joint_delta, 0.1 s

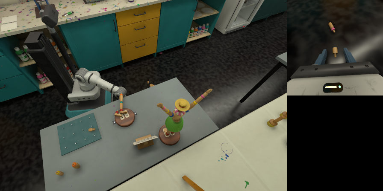R joints 28 97 88 75 48 -6, 432 -14 19, 10 76 -65, 99 -14 -1, 56. Torso joints 55. Base. Camera 525 -1020 1662, 7 57 -82, 99 -11 1

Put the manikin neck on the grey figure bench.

R500504493495500503500
